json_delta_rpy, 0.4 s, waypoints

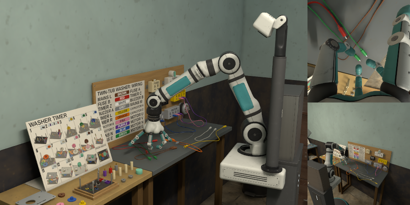R 542 126 58, 5 -5 -100, -71 70 -7, 39, tips 0 -27 132, 111 -36 131, 17 22 133, -17 22 132, -112 -37 130. Base. Camera -268 1811 721, 42 -88 -22, -90 -43 0

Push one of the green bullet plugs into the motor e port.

{"arm": {"position": {"x": -1.9, "y": 3.7, "z": -8.3}, "rotation": {"roll": -0.2, "pitch": 0.2, "yaw": 23.3}, "thumb": {"thumb_x": 0.0, "thumb_y": 0.1, "thumb_z": 0.1}, "index": {"index_x": 3.4, "index_y": -1.1, "index_z": -3.5}, "middle": {"middle_x": 0.0, "middle_y": -0.1, "middle_z": 0.1}, "ring": {"ring_x": 0.0, "ring_y": -0.1, "ring_z": 0.1}, "little": {"little_x": -0.8, "little_y": -0.3, "little_z": 0.3}}, "base": {"forward": 0.2, "left": -0.1, "turn_left": 0.0}}
